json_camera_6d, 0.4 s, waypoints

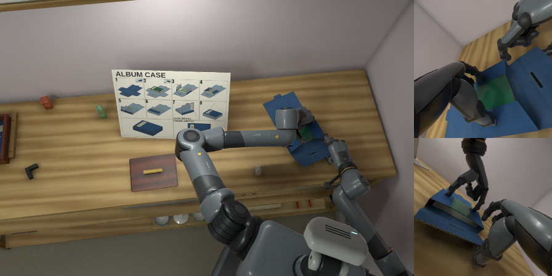R 463 37 1491, -8 -14 99, -16 -98 -15, 37, tips 17 10 115, 27 83 116, 6 44 75, -13 40 67. L 366 -41 1517, 0 37 93, -80 56 -23, 55, tips 15 2 123, 28 -95 125, 6 -44 73, -13 -41 66. Base. Camera 2209, 0 -38 -93
{"right": {"position": [0.463, 0.037, 1.491], "rotation": [-0.984, 0.166, -0.059, -0.155, -0.976, -0.153], "gripper": 0.037, "thumb": [0.017, 0.010, 0.115], "index": [0.027, 0.083, 0.116], "middle": [0.006, 0.044, 0.075], "ring": [-0.013, 0.040, 0.067]}, "left": {"position": [0.366, -0.041, 1.517], "rotation": [0.604, 0.740, -0.295, -0.797, 0.559, -0.229], "gripper": 0.055, "thumb": [0.015, 0.002, 0.123], "index": [0.028, -0.095, 0.125], "middle": [0.006, -0.044, 0.073], "ring": [-0.013, -0.041, 0.066]}, "base": [0.000, 0.000, 0.000]}

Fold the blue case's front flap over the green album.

{"right": {"position": [0.455, 0.007, 1.471], "rotation": [-0.985, 0.165, -0.060, -0.151, -0.971, -0.187], "gripper": 0.037, "thumb": [0.017, 0.010, 0.114], "index": [0.027, 0.083, 0.115], "middle": [0.006, 0.044, 0.075], "ring": [-0.013, 0.040, 0.066]}, "left": {"position": [0.364, -0.038, 1.524], "rotation": [0.606, 0.739, -0.294, -0.796, 0.561, -0.229], "gripper": 0.055, "thumb": [0.017, 0.002, 0.123], "index": [0.028, -0.094, 0.125], "middle": [0.006, -0.044, 0.073], "ring": [-0.013, -0.041, 0.065]}, "base": [0.000, 0.000, 0.000]}
